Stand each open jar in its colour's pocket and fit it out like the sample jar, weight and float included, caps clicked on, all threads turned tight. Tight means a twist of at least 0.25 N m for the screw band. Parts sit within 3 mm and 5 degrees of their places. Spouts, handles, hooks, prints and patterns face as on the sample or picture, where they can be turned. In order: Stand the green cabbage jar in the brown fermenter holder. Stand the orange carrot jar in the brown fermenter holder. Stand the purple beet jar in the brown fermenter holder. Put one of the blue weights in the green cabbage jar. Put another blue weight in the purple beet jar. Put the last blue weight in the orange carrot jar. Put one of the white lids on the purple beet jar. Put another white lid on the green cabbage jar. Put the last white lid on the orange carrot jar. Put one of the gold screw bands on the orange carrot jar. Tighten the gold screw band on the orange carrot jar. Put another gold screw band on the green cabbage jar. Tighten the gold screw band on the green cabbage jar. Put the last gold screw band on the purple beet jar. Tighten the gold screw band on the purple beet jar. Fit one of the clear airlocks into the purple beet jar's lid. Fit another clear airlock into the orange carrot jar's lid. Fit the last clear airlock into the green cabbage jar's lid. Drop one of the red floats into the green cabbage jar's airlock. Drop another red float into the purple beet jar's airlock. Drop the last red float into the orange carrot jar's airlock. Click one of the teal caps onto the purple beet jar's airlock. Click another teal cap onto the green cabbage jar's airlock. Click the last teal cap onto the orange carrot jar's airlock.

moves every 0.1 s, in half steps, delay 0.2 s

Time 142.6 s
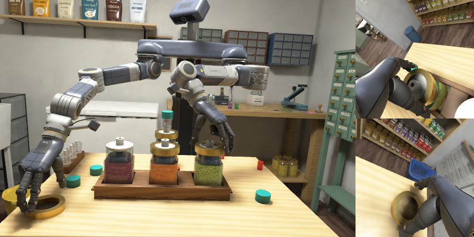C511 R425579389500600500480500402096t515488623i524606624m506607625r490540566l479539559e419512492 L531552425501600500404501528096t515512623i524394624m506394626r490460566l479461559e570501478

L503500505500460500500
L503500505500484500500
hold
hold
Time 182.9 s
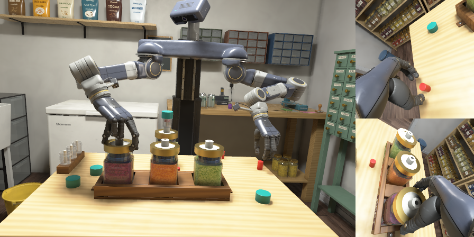C511 R463553421499600500588501452087t515494625i524596626m506596625r490540566l479539559e410508501 L590574474499600501471499596041t515481624i523426626m506425625r490460566l479461559e646513547

R500498502498582500500i498483501m500483499r500500497l501501497e481456521
R502500502500578498500i498482501m500482499r500500497e491456509
R502498502500576498500t501529501l500500498e501470494 Le500504500
R500498502500578500500t502529501r500500497l500500498
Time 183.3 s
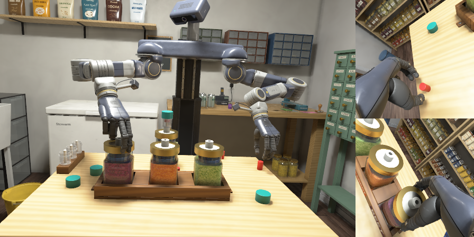C511 R463553421499600500546501411082t514498626i524595626m506595625r490540562l479540556e405500507 L590574474499600500471499596041t515481624i523426626m506425625r490460566l479461559e646513547

R500500500500582500500
R502500502500588500500r500501497l500501498
R502498502500592500500e545486444
R500498500500594500500
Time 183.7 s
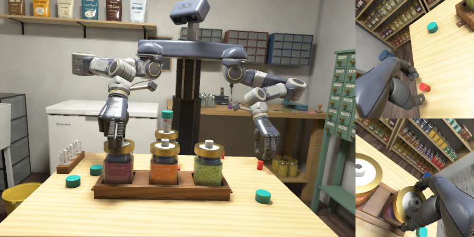C511 R463553421499600501486500401082t515498625i524595626m506595625r490540559l479540553e409496501 L590574474499600500471499596041t515481624i523426626m506425625r490460566l479461559e646514547

R500498500500596500500r500501498l500501498e569498432
R500498502500598500500
R500500502502598500500e580506441
R500498502502596498500i498484501m500484499r499502499
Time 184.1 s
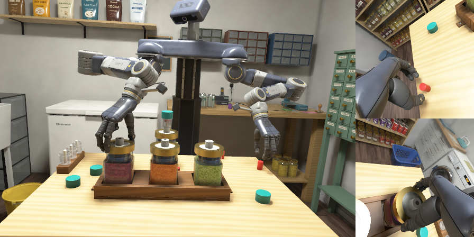C511 R463554421500600500425500434082t515497625i524594626m506594626r490541556l478541551e422495488 L590574474499600500471499596041t515481624i523426626m506425625r490460566l479461559e646513547

R500498502502594500500e578508455
R500500502502582500500e570490466 Le501498496
R499500504500564500500e557478474
R500498502500536498500
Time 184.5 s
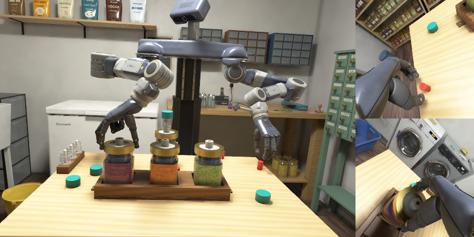C511 R463554421500600501400500496082t514497625i524594626m506594626r490543556l478542551e438496478 L590574474499600501471499596041t515481624i523426626m506425625r490460566l479461559e646513547

R500498502
hold
R500498502500502500500
Rt504530501m500484498
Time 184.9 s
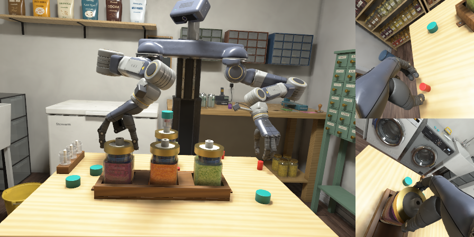C511 R463554421500600501401500512082t514497625i524594626m506594626r489543556l478542551e441494477 L590574474499600500471499596041t515481624i523426626m506425625r490460566l479461559e646513547

hold
R500498502500498498500t503524502i498487501m500487499
R500498502500494498500t501509502i500495501m500495500
R500498502500490498500t499499500i500501500m500501500
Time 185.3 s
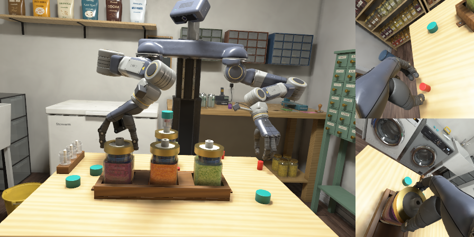C511 R463554421500600501401500512082t515497625i523595626m505594626r489543556l478542551e441494477 L590574474499600500471499596041t515481624i523426626m506425625r490460566l479461559e646513547

R500498502500492500500t499499500i501502500m501502500
R500498502500494500500t499498499i500503500m501503500
R500498502500478500500t499498499i500503500m500504500
R498500502500456500500t500496499i500507499m500510500r500499502l500499501e472482514
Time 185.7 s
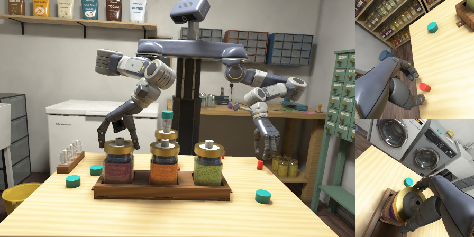C511 R463553421500600501400500506088t514494625i524598626m506597626r489543556l478542551e440494477 L590574474499600501471499596041t515481624i523426626m506425625r490460566l479461559e646513547

R498500502500434500500t501495499r500498506l501498505
R498498502500418500500i500504499r500499504l500499504
R500496502500410500500t501498499m501501499r501497504l501499506e433480542
R500498502500410498500i500501500r501498504
